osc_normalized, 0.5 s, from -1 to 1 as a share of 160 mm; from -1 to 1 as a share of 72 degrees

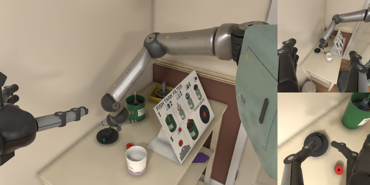R 559 -456 944, 24 -66 -71, -93 -36 1, 36, tips 0 -28 144, 23 101 130, 0 26 146, -23 103 129. L 580 86 1435, -15 -95 -29, -98 18 -7, 126, tips 0 76 145, 23 -74 147, 0 -74 147, -23 -74 147. Base. Camera 364 467 1713, 6 -84 -54, -100 -5 -3

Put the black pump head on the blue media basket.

[0.140, 0.312, -0.190, -0.079, -0.041, -0.021, 0.43, 0.000, 0.000, 0.000, 0.000, 0.000, 0.000, 0.000, 0.000, 0.000, 0.000, 0.000, 0.000, 0.001, 0.014, -0.001, 0.000, 0.000, 0.000, -1.00, 0.000, 0.000, 0.000, 0.000, 0.000, 0.000, 0.000, 0.000, 0.000, 0.000, 0.000, 0.000, 0.000, 0.000, 0.000]
